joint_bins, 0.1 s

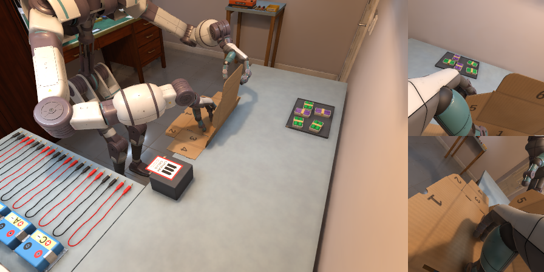R joints 73 41 -65 100 72 -52 -42, 713 -54 865, 30 0 -95, 9 100 3, 60, tips 21 18 153, 30 97 155, 6 98 154. L joints 57 43 -33 112 47 -66 83, 754 133 1020, 12 -71 -69, -92 -34 19, 60, tips 22 -18 153, 31 -97 155, 6 -100 155. Torso joints 494. Base. Camera 1126 -865 1582, -36 66 -66, 88 47 -1

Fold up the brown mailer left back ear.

128 128 128 128 128 128 128 136 128 128 128 128 128 128 128 128 128 121 133 128 139 118 133 133 126 128 128 128 127 128 128 128 128 128 128 128 128 128
